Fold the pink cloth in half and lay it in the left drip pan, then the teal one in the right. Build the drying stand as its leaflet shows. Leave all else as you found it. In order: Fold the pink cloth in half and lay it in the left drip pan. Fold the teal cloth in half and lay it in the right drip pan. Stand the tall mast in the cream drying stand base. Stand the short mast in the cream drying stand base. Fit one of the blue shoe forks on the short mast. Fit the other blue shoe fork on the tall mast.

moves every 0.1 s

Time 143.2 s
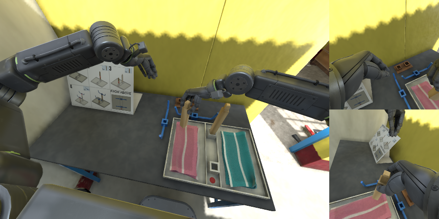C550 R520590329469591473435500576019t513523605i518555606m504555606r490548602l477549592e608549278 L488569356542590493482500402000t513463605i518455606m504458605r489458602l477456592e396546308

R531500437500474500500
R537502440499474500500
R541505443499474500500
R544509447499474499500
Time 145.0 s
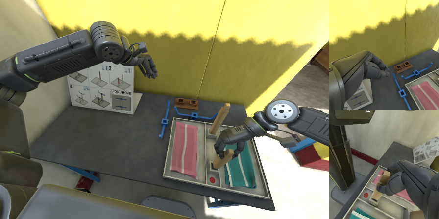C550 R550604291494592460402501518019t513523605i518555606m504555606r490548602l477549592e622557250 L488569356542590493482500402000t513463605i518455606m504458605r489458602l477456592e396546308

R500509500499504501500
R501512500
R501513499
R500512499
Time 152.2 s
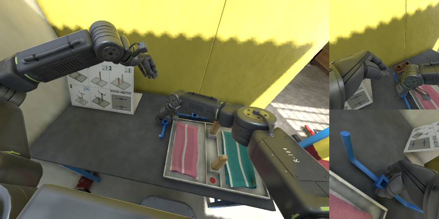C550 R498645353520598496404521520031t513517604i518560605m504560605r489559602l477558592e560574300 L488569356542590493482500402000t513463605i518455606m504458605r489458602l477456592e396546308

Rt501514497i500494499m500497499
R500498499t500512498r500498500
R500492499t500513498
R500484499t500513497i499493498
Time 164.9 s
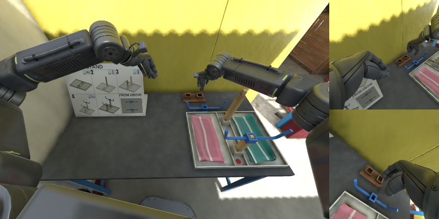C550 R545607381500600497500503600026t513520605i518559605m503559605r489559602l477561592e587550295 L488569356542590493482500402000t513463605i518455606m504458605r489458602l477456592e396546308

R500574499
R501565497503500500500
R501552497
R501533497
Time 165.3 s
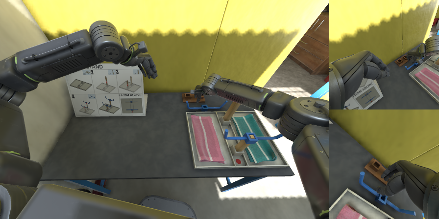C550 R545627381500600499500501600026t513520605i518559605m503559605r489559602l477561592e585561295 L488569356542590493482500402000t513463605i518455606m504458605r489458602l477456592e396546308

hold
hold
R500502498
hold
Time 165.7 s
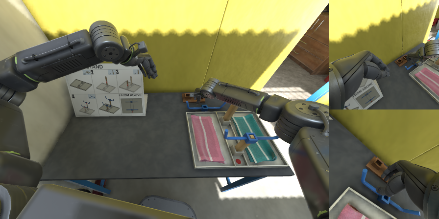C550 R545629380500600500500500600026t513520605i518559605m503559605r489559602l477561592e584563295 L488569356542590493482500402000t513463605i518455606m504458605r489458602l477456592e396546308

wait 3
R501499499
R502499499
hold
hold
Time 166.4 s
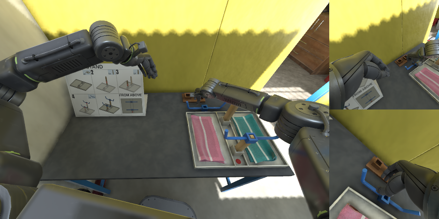C550 R545629381500600500500500600026t513520605i518559605m503559605r489559602l477561592e584563295 L488569356542590493482500402000t513463605i518455606m504458605r489458602l477456592e396546308

hold
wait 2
R500508498
R499518497501500500500
R499528497
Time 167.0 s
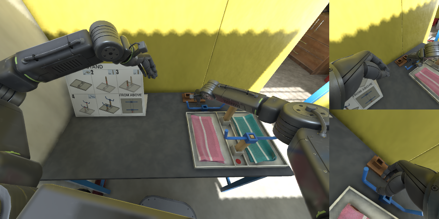C550 R545633380500600500500500600026t513520605i518559605m503559605r489559602l477561592e584564295 L488569356542590493482500402000t513463605i518455606m504458605r489458602l477456592e396546308

R500532498
R500531499
R500527499
R500521498e489510503
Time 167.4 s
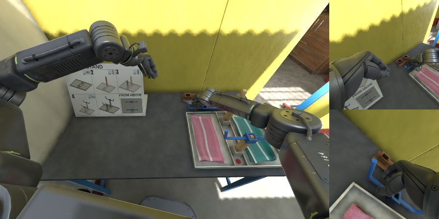C550 R545642380500600500500500600026t513520605i518559605m503559605r489559602l477561592e581570295 L488569356542590493482500402000t513463605i518455606m504458605r489458602l477456592e396546308

R501516498
hold
hold
hold
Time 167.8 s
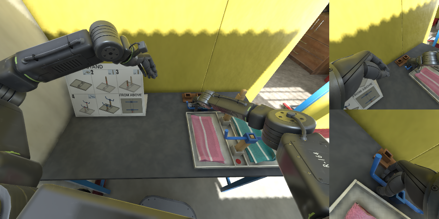C550 R545646380500600501500499600026t513520605i518559605m503559605r489559602l477561592e579572296 L488569356542590493482500402000t513463605i518455606m504458605r489458602l477456592e396546308

hold
Rt500504500i500498500m500498500r500497500l500497500
Rt500506500i500496500m500495500r500495500l500495500
Rr500495500l500495500
Rt500505500i500496500m500495500r500495500l500495500
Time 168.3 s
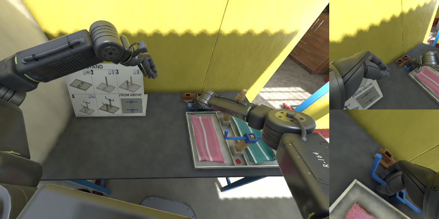C550 R545646380500600501500499600018t513525605i518555605m503555605r489555602l477557592e579572296 L488569356542590493482500402000t513463605i518455606m504458605r489458602l477456592e396546308

Rt500505500i500496500m500495500r500495500l500494500
Rt500505500i500496500m500495500r500495500l500494500
Rt500505500i500496500m500495500r500495500l500494500
Rt500500499i500496500m500500499r500499500l500494500
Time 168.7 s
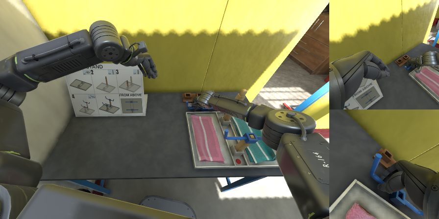C550 R545646380500600501500499600009t513529605i518551605m503550606r489550603l477550592e579572296 L488569356542590493482500402000t513463605i518455606m504458605r489458602l477456592e396546308

Rt500502499i500499500m500499499r500499500
Rt500511497i500497499m500497499r500498499l500499499
Rt501519494i500494498m500495499r501497499
Rt502522492i500491497m501494498r501496499
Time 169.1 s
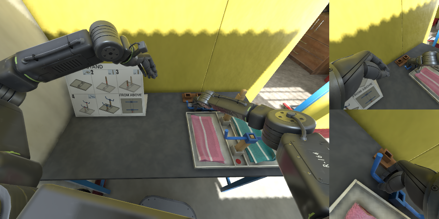C550 R545646380500600501500499600007t513531605i518551605m503550605r489549602l477546591e579572296 L488569356542590493482500402000t513463605i518455606m504458605r489458602l477456592e396546308

Ri499490496
Ri499489496m501493497
Rm500493497
Rt500519492
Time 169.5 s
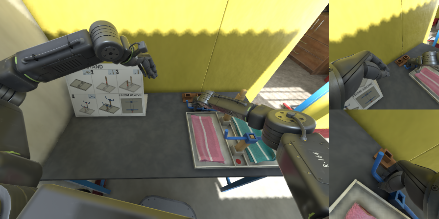C550 R545646380500600501500499600006t514531605i517551605m504549605r490548602l476547591e579572296 L488569356542590493482500402000t513463605i518455606m504458605r489458602l477456592e396546308

hold
hold
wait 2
R500498499
R500492499
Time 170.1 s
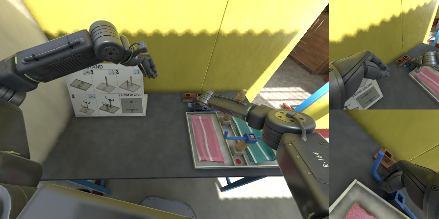C550 R545646380500600501500499600006t514531605i517551605m503549605r490547602l476547591e579572296 L488569356542590493482500402000t513463605i518455606m504458605r489458602l477456592e396546308

R500485499
R501478498
R501474498
R500472498
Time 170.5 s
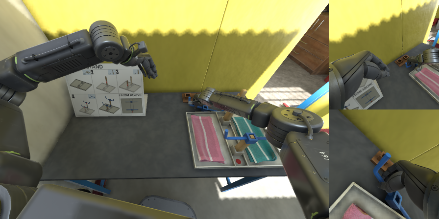C550 R545640380500600501500499600005t514532604i517550605m503549605r490547602l476547591e581569295 L488569356542590493482500402000t513463605i518455606m504458605r489458602l477456592e396546308

R500473498
R500480499t499517493m500492496r500497499
Rt501513494i500495498m500498499r500497499l500499500
Rt501510496i500496498
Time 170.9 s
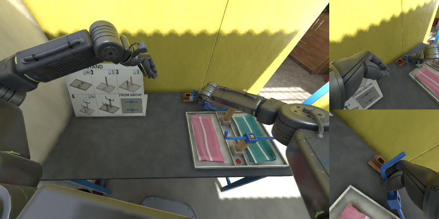C550 R545634380500600501500499600000t513539602i517546604m503544603r490547602l476546591e583566295 L488569356542590493482500402000t513463605i518455606m504458605r489458602l477456592e396546308

Rt501507497i500497499m500500501r500498499
R500498498t501509496i500495498
Rt501511495i499494498m500499500r500497499
Rt502512495m500498499
Ri499493498
Ri500492497
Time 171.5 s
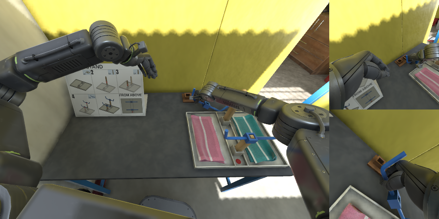C550 R545633380500600501500499600000t513541602i517548605m503544604r489548603l476546591e584565295 L488569356542590493482500402000t513463605i518455606m504458605r489458602l477456592e396546308

R501500499500499500500l500499500
R500501500500498500500t502512494m500498499
R499502501500496500500
R498502502500495499500r501497499
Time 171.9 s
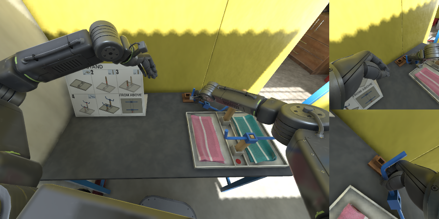C550 R545634381500600501497499600000t513541602i518547605m503544604r489547602l476545591e583566295 L488569356542590493482500402000t513463605i518455606m504458605r489458602l477456592e396546308

R498502503500495499500
R498502503500494499500
R498503502500494500500
R498503502500494500500
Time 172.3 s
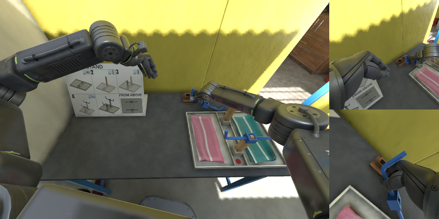C550 R544635382500600500491500600000t513541602i518547605m503544604r490546602l476545591e582566296 L488569356542590493482500402000t513463605i518455606m504458605r489458602l477456592e396546308

R499506501t501506497i499494498m501500500r500499500
R500509500500497500500
R500513499
R500515499m500499500r500498499
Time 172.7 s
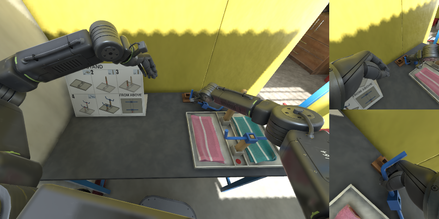C550 R544638382500600500487500599000t513540602i517547605m504545604r490546602l476545591e580568296 L488569356542590493482500402000t513463605i518455606m504458605r489458602l477456592e396546308

R500515499
R500516499t500504499i500496499
R501516498t500502499i500497499m500501500
R501516498
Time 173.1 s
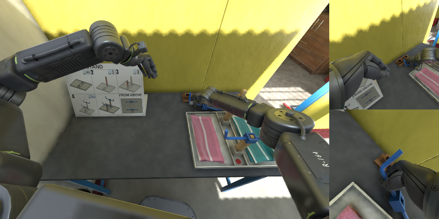C550 R544643383500600500487500599000t513539602i517548605m504545604r490545602l476545591e578571296 L488569356542590493482500402000t513463605i518455606m504458605r489458602l477456592e396546308

R500513498t500501499i500498499r500501500l500501501
R500509498t500492501i500505500m500507501r500508501l499508501
Rt500482502i500512501m500513501r500515501l500515501
Rt500479502i500514501m500515501r500512500l501513500
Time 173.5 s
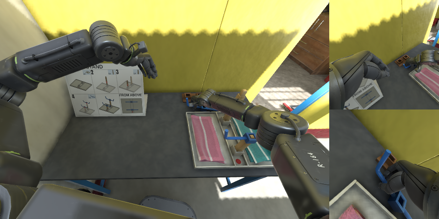C550 R544646383500600500487500599015t513528604i517556605m504555605r490555603l476556593e577574296 L488569356542590493482500402000t513463605i518455606m504458605r489458602l477456592e396546308

Rm500511500r500508500l500508500
Rr500506500l501507499
hold
hold
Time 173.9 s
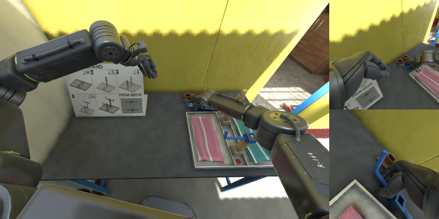C550 R544646383500600500487500599033t513517604i517562606m504563605r490563602l477564592e577574296 L488569356542590493482500402000t513463605i518455606m504458605r489458602l477456592e396546308

Rt500499500l500501500
hold
hold
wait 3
R501495499e499495502
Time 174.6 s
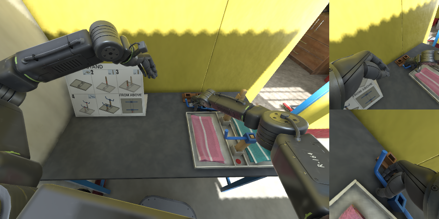C550 R544646383500600500487500599034t513516604i517562606m504563605r490563602l477565592e577574296 L488569356542590493482500402000t513463605i518455606m504458605r489458602l477456592e396546308

R501486499
R500477499
R500470498
R500468498
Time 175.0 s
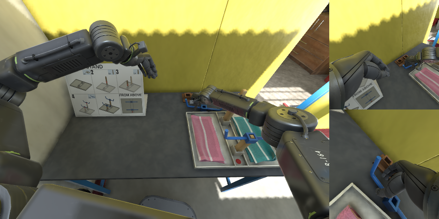C550 R544640383500600500487500599034t513516604i517562606m504563605r490563602l477565592e579570296 L488569356542590493482500402000t513463605i518455606m504458605r489458602l477456592e396546308

R500469498
R500474498
R500483498
hold
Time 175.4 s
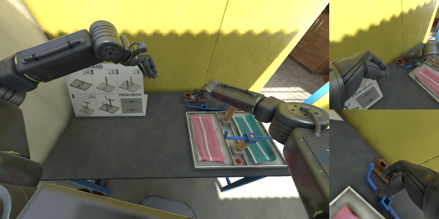C550 R544632383500600500487500599034t513516604i517562606m504563605r490563602l477565592e582565296 L488569356542590493482500402000t513463605i518455606m504458605r489458602l477456592e396546308

hold
hold
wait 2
R507499498500504500500t500498500i500502500m500501500r500502500l500502500
R515499497500508500500t500494500i500506500m500506500r500506500l500506500
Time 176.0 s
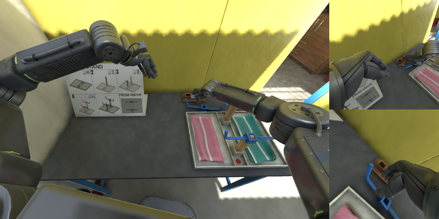C550 R544632382500600500488500599035t513516604i517563606m504563605r490563602l477565592e582565296 L488569356542590493482500402000t513463605i518455606m504458605r489458602l477456592e396546308

R521499497500511500500l500505500
R524499497500512500500l500503500e507497497
R525500497500512500500l500501500e507497497
R525502497500512500500
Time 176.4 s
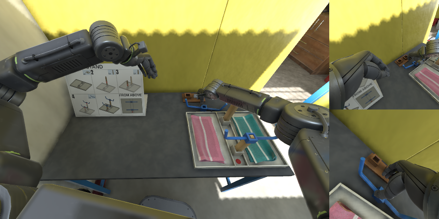C550 R551632382500600500500500600045t513510604i517568606m504569605r489569602l477570592e585564295 L488569356542590493482500402000t513463605i518455606m504458605r489458602l477456592e396546308

R523506496500513500500
R520510497500512500500
R514515497500511500500
R509518498500508500500
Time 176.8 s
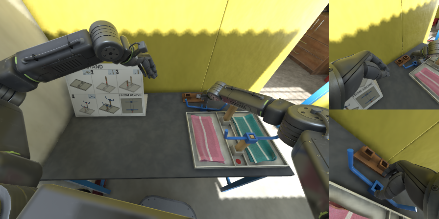C550 R558635381500600500513500599046t513510604i517568606m504569605r489569602l477571592e586566294 L488569356542590493482500402000t513463605i518455606m504458605r489458602l477456592e396546308

R504519498500505500500
R502518498
R501517498
R500514499
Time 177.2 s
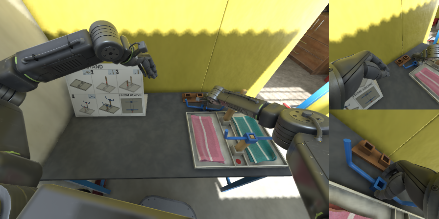C550 R559641381500600499518501598046t513510604i517568606m504569605r489569602l477571592e585569294 L488569356542590493482500402000t513463605i518455606m504458605r489458602l477456592e396546308

R500510499
hold
hold
hold
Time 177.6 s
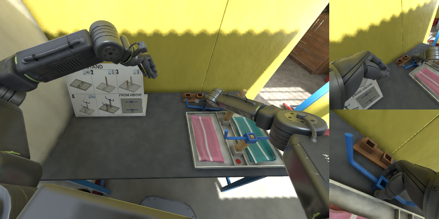C550 R559644381500600500518500598046t513510604i517568606m504569605r489569602l477571592e583571294 L488569356542590493482500402000t513463605i518455606m504458605r489458602l477456592e396546308

Rt500503500i500497500m500498500r500497500l500498500
Rt500506500i500495500m500495500r500495500l500496500
Ri500495500r500495500l500496500
Rt500504500i500494500m500495500r500495500l500496500
Rt500504500i500494500m500495500r500494500l500496500
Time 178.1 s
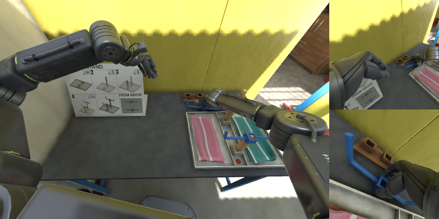C550 R559644381500600500518500598035t513515604i517562606m504563605r490563602l477566592e583571294 L488569356542590493482500402000t513463605i518455606m504458605r489458602l477456592e396546308

Rt500504500i500494500m500495500r500494500l500496500
Rt500499500i500499500m500495500r500494500l500496500
Rt500501500i500498500m499500500r500499500l500495500
Rt500509499i500495499m500500499r500498499l500493500
